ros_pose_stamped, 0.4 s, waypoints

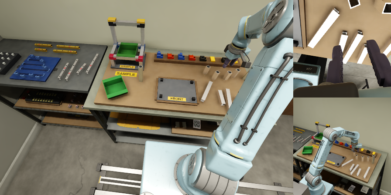R 555 -155 181, -1 0 -100, 45 -89 -1, 34. Base. Camera 10 192 658, 54 6 -84, 10 -99 0
pose: {position: {x: 0.5552, y: -0.1550, z: 0.1807}, orientation: {x: -0.973, y: -0.233, z: 0.005, w: 0.002}}
gripper: {position: 0.0343}
base: {forward: 0.0000, left: 0.0000, turn_left: 0.000}

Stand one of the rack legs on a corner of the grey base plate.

pose: {position: {x: 0.5946, y: -0.1546, z: 0.1173}, orientation: {x: -0.951, y: -0.310, z: 0.003, w: 0.004}}
gripper: {position: 0.0306}
base: {forward: 0.0000, left: -0.0002, turn_left: 0.000}
